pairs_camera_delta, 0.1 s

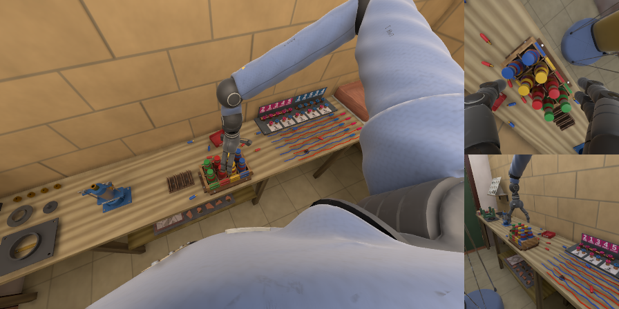R -1 12 814, 0 54 84, -31 80 -51, 136, tips 0 -80 177, 15 79 179, -15 78 179. Base. Head -15 57. Camera 1737, 0 -54 -84

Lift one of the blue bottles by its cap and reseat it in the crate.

position x=+10 y=-11 z=-11 rotation rx=-0.1 ry=-0.3 rz=-0.4 grip=-15 thumb thumb_x=+0 thumb_y=+6 thumb_z=-1 index index_x=+0 index_y=-10 index_z=-1 middle middle_x=+0 middle_y=-10 middle_z=-1 | base forward=+0 left=+0 turn_left=+0.0
